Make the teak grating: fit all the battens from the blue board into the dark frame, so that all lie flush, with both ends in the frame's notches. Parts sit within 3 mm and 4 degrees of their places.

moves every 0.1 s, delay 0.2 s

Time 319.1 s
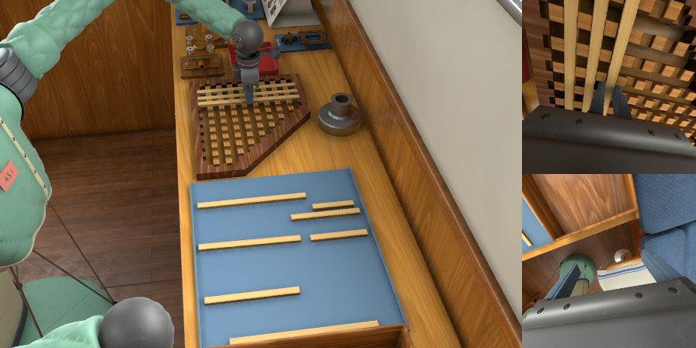C544 R468703336500600500501500400110e349665297 L500752588500600500512500401022e402682668

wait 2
L499496500
L499489498
L501483490
L503482479e518488489
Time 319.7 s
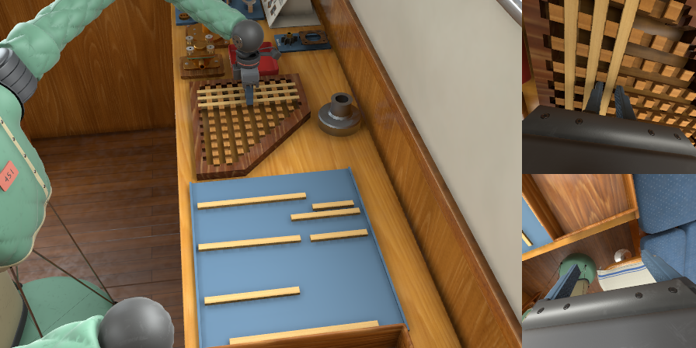C544 R468703336500600500501500400110e349665297 L500751588500600500512500401023e402682667

L506485466e528486483
L508490456e534486479
L508495451e538487475
L508496448e540488472
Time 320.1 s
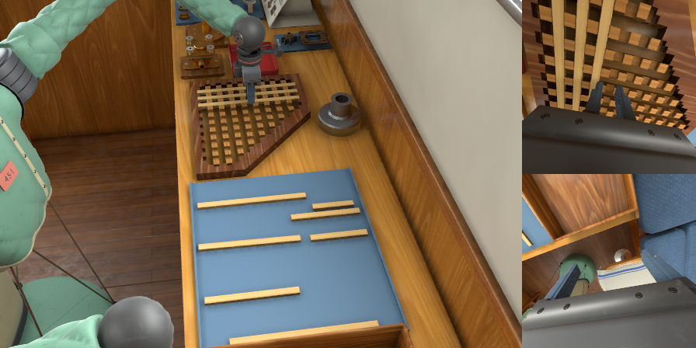C544 R468703336500600500501500400110e349665297 L502744576500600500512500401023e412676661

L509497448e540490470
L509498448e540492468
L508499447e540493466
L508499450e538494465
